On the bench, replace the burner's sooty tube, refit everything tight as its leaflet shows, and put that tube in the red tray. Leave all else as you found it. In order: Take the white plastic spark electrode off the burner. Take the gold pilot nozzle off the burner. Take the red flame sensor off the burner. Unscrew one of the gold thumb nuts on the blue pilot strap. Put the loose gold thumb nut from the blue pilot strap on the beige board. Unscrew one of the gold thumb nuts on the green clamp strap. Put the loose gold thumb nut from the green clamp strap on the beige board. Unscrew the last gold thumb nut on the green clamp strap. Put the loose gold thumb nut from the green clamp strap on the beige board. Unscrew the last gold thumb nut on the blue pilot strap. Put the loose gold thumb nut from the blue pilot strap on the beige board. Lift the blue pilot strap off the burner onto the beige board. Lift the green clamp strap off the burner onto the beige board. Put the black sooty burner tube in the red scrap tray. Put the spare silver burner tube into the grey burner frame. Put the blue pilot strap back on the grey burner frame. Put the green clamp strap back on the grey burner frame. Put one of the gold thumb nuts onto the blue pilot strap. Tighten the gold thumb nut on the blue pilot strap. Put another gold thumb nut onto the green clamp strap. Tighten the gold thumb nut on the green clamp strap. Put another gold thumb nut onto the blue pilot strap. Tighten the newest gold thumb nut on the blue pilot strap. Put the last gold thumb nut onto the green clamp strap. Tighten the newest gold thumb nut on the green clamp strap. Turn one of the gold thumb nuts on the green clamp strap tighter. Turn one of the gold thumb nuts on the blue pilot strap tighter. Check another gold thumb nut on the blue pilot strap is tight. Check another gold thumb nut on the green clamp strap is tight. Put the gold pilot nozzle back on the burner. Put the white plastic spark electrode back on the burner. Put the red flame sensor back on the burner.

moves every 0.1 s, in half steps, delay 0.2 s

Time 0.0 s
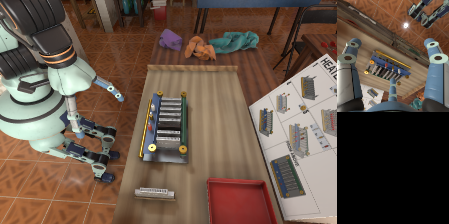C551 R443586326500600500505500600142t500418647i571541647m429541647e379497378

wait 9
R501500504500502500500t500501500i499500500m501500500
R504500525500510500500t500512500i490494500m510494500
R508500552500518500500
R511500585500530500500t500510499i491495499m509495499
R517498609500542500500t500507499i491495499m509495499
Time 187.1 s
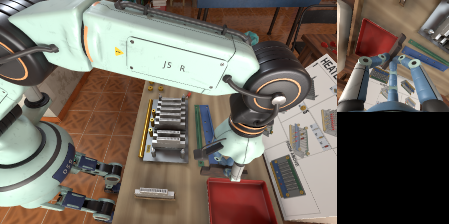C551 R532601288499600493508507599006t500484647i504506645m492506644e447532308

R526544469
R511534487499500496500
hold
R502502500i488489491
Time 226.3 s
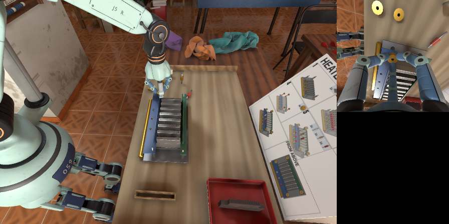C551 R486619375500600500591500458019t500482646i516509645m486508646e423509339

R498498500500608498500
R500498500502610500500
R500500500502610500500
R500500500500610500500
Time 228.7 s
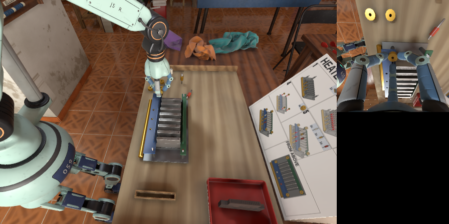C551 R486617375500600500590500456026t500479647i518510646m482511646e422508339

R500500500500388500500
R500500500500388500500
R500500500498388500500
R500500500498390500500
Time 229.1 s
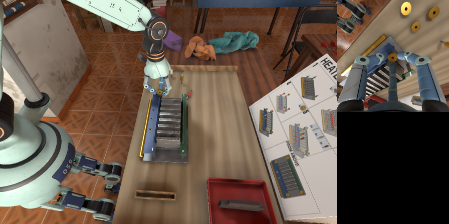C551 R486617375500600500592499539026t500479647i518510646m482511646e422508339

R500500500498388500500
R500500500500388500500
R500500500500388500500
R500500500498388500500
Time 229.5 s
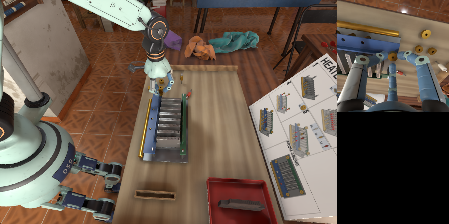C551 R486617375500600500531500595026t500479647i518510646m482511646e422508339

R500500500498388500500
R500500500500388500500
R500500500500388500500
R500500500498390500500
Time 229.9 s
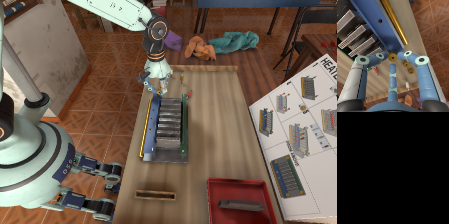C551 R486617375500600500449500586026t500479647i518510646m482511646e422508339

R500504500498390500500
R500508500500396500500
R500508500500436500500
R500506500500476500500
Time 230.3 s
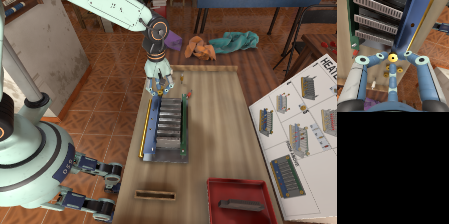C551 R486618375500600500401500511026t500479647i518510646m482511646e422508339

hold
hold
hold
R500502500500504500500t500506499i496498500m504498500
R500502500500506500500
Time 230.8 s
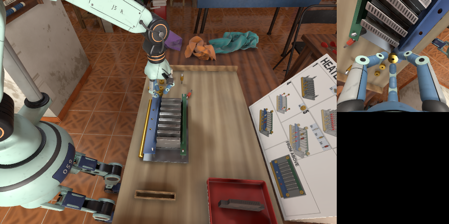C551 R486619375500600500400500501026t500479647i518510646m482511646e423509339

R500502500500508500500t500505500i496498500m504498500
R500500500500510500500t500501499i498499499m502499499
R498502500500522500500t500504498i494496497m506496497
R498502500500538500500t500507496i490494494m510494494
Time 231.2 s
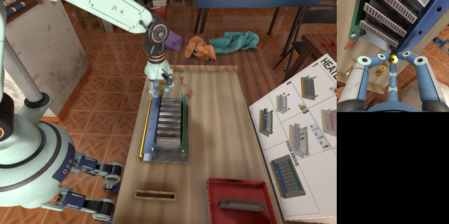C551 R486619375500600500400500505021t500482647i516509647m484510647e423509339

R500500500500570500500t500509496i489495494m510493494
R500500500500602500500m509494495
R500500500502616500500
R500500500502616500500i491495496m508493496
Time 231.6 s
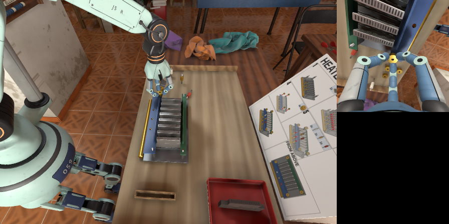C551 R486619375500600500407500536019t500483646i515508646m485509646e423509339

R500500500500616500500
R500500500500616500500
R500500500500618500500
R500500500500618500500
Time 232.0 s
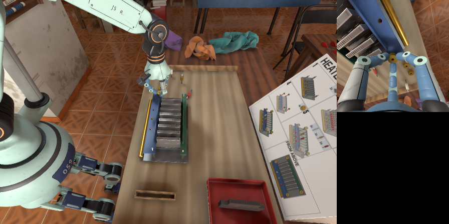C551 R486619375500600500467500595019t500483646i515508646m485509646e423509339

R500500500502616500500
R500500500502616500500
R500500500500616500500
R500500500500616500500
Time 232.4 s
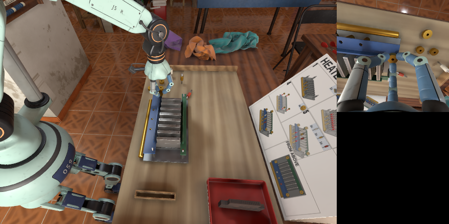C551 R486619375500600500553500585019t500483646i515508646m485509646e423509339

R500500500502618500500
R500500500502616500500
R500500500500616500500
R500500500500616500500
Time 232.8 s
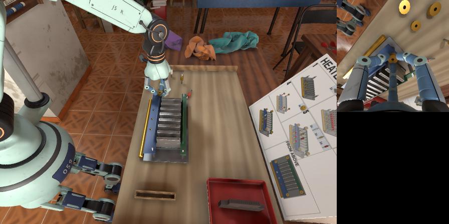C551 R486619375500600500599500512019t500483646i515508646m485509646e423509339

R500500500502616500500
R500500500502618500500
R500500500500618500500
R500500500500616500500
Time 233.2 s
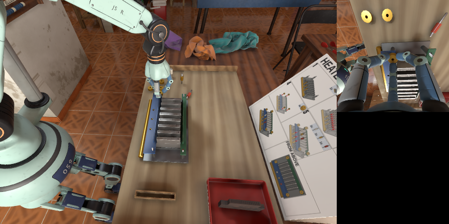C551 R486619375500600500565500424019t500483646i515508646m485509646e423509339

R500500500500616500500
R500500500500616500500i490495495m508492495
R500500500500618500500
R500500500500610500500
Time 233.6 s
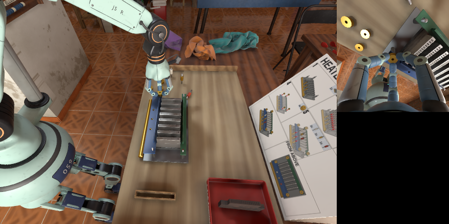C551 R486619375500600500493500400019t500483646i515508646m485509646e423509339

R500500500500566498500
R500500500500522498500
R500500500500504500500
hold
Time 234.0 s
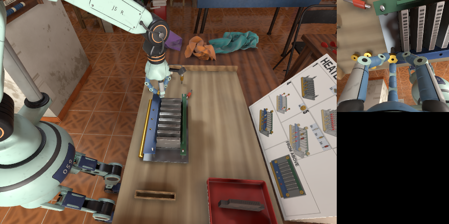C551 R486619375500600500428500430019t500483646i515509646m484509646e423509339

Rt500506498i493496497m506494497
R500496500t500502499i498499499m502498499
R500490500500492500500t500499500i501501500m499501500
R500490500500452500500t500498500i502501500m498501500
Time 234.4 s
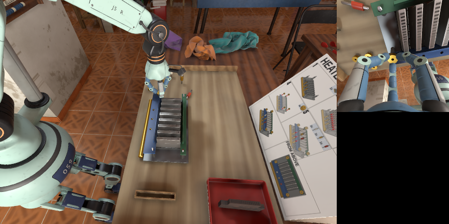C551 R486619375500600500427500431019t500483646i515509646m484509646e423509339

R500492500500410500500t500497500
R500496500500392500500t500497500i503501500m498501500
R500498500498388500500t500498500i502501500m499501500
R500500500498390500500
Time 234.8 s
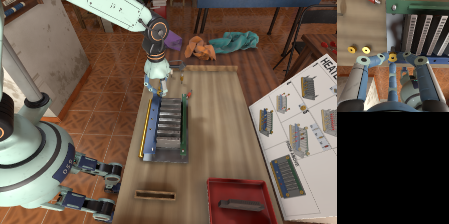C551 R486617375500600500455500411022t500481646i516509646m483509646e422508339

R498500500500390500500i501501501
R500500500500388500500
R500500500500388500500
R500500500500388500500
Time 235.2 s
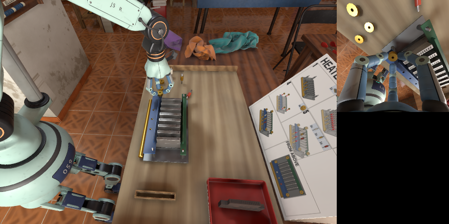C551 R485617375500600500537500407025t500479646i518510646m482510646e422508339

R500500500498390500500
R500500500498388500500
R500500500500388502500
R500500500500388502500
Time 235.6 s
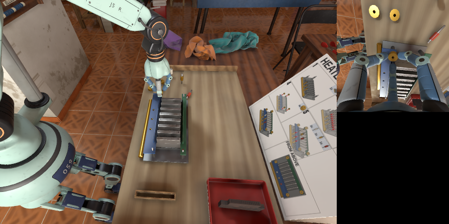C551 R485617375500600500594499467026t500479646i518511647m482510646e422508339

R500500500500388500500
R500500500500390500500
R500500500498390500500
R500500500498388499500
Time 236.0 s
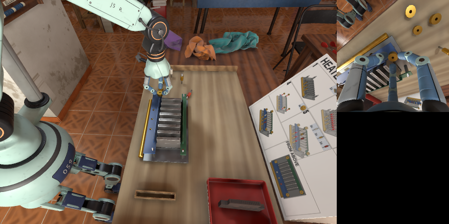C551 R485617375500600500587500549026t500479646i518511647m482510646e422508339

R500500500500388500500
R500500500500388500500
R500502500500390500500
R500500500498388500500
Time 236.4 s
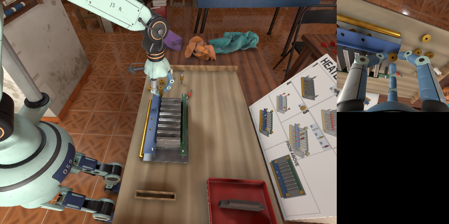C551 R485617375500600500521500598026t500479646i518511647m482510646e422508339

R500500500498388500500
R500500500500388500500
R500500500500390500500
R500504500500390500500
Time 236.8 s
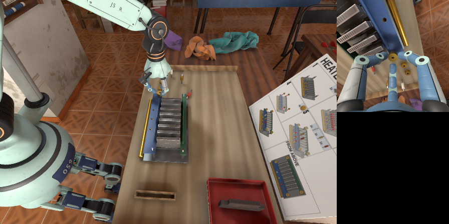C551 R486617375500600500440500580026t500479646i518511647m482510646e422508339

R500508500500396500500
R500510500500434500500
R500508500
hold
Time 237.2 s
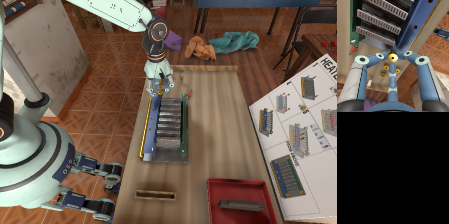C551 R486618375500600500401500511026t500479646i518511647m482510646e422508339

R500502500500500500500
hold
R500500500
Rt500504501i495497500m503498501
R500500500500504500500
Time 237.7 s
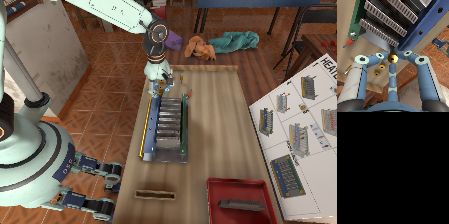C551 R485619375500600500400500501026t500479646i518511647m482510646e423509339

R500500500500506500500t500505500i495497500m504498500
R500502500500506500500t500502499i498499499m502499499
R500502500500508500500t500505497i494496496m506496496
R500502500500522500500t500508496i490494494m510494495
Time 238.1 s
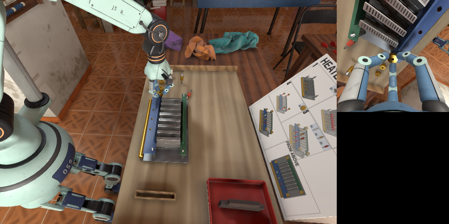C551 R486619375500600500400500504021t500482647i516509648m484510647e423509339

R500502500500540500500t500510496i488493494m511493494
R500500500500566500500
R500500500500588500500t500509496
R500500500500598500500
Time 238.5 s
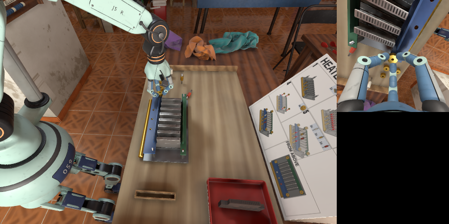C551 R485619375500600500404500527019t500483647i515509646m485509646e423509339

R500500500500602500500
R500500500500602500500
R500500500500602500500
R500500500500602500500
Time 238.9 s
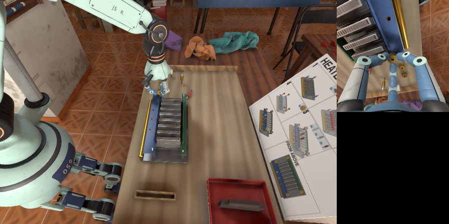C551 R486619375500600500447500585019t500483647i515509646m485509646e423509339

R500500500500602500500
R500500498502602500500
R500500498502602500500i489494494m510492495
R500500500500602500500
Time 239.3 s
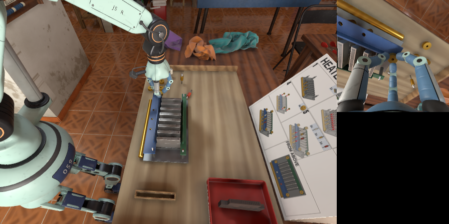C551 R486619375500600500522500598019t500483647i515509646m485509646e423509339

R500500500500604500500
R500500500500600500500
R500500498500594500500
R500500500500558500500
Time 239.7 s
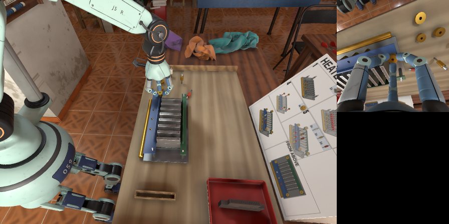C551 R486619375500600500584500554018t500483646i514509646m485509646e423509339

R500500500502520500500
hold
R500500500500500500500
hold
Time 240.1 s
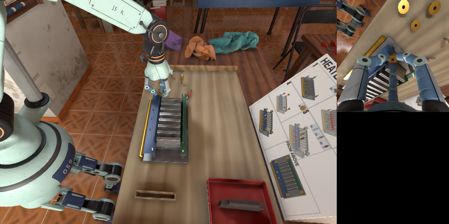C551 R486619375500600500598500521018t500483646i514509646m485509646e423509339

Rt500507497i492495496m507493496
R500494498t500502499i497498499m503498499
R500490498500492500500t500499500i501501500m499501500
R500488500500454500500t500497500i503502500m497502500
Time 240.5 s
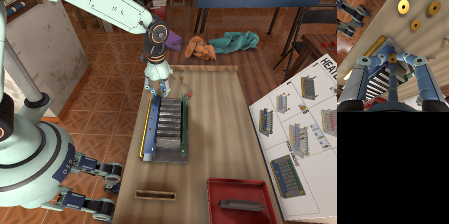C551 R486619375500600500598500522019t500483647i515509647m485509647e423509339

R500492500500414500500t500496500
R500496500500394500500t500497500
R500500500498392500500i502500500
R500500500498392500500
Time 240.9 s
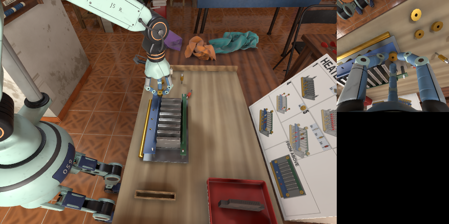C551 R486617375500600500572500570025t500479646i517511647m482511647e422508339

R498500500500390500500
R500500500500390500500
R500500500500390500500
R500500500498390500500
